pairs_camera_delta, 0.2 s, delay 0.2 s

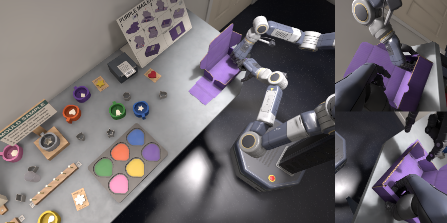R 410 -300 1395, 5 10 99, -59 81 -5, 4, tips 17 42 123, 22 62 124, 5 60 123, -11 57 119, -28 62 109. L 376 -208 1264, -43 18 88, 22 97 -9, 56, tips 15 2 125, 15 -95 125, 6 -44 74, -10 -40 66, -21 -39 60. Base. Camera 1183, 1 -40 -92

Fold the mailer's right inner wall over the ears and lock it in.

R: position x=+1 y=+1 z=+3 rotation rx=+0.1 ry=+0.3 rz=-0.3 grip=-4 thumb thumb_x=-1 thumb_y=+30 thumb_z=-16 index index_x=-2 index_y=-19 index_z=-7 middle middle_x=+0 middle_y=-9 middle_z=-5 ring ring_x=+0 ring_y=-2 ring_z=-1 little little_x=+0 little_y=+0 little_z=+0 | L: position x=+42 y=-23 z=+35 rotation rx=-0.1 ry=+1.1 rz=+2.4 grip=-22 thumb thumb_x=+0 thumb_y=-11 thumb_z=+1 index index_x=+0 index_y=+12 index_z=+1 middle middle_x=+0 middle_y=+0 middle_z=-1 ring ring_x=+0 ring_y=+0 ring_z=-1 little little_x=+0 little_y=+0 little_z=-1 | base forward=+0 left=+0 turn_left=+0.0
